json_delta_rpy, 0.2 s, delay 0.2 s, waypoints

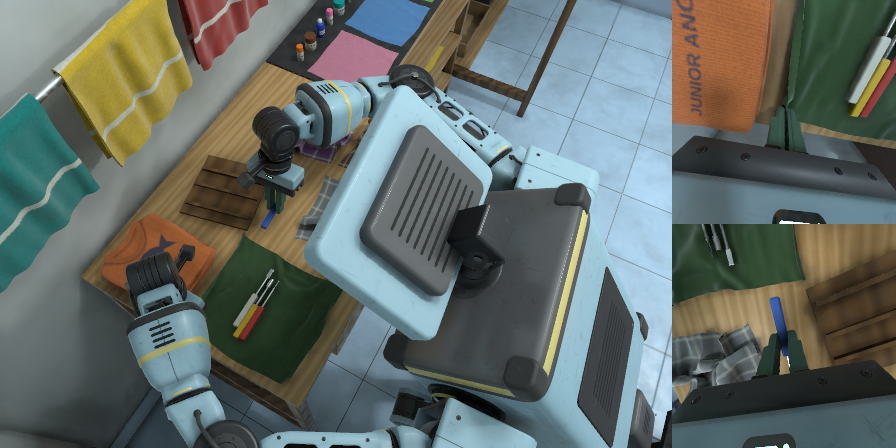R 589 -84 855, 1 25 -97, 100 -4 0, 12. L 639 208 833, 1 0 -100, -100 9 -1, 2. Base. Camera 217 372 1811, 21 -43 -88, -91 -41 -2

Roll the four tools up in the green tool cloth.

{"right": {"position": {"x": -20.5, "y": 78.1, "z": 1.2}, "rotation": {"roll": 0.4, "pitch": -0.2, "yaw": 0.4}, "grip": 0.09}, "left": {"position": {"x": -0.1, "y": 0.2, "z": 0.5}, "grip": 0.04}, "base": {"forward": -0.1, "left": 0.1, "turn_left": 0.0}}
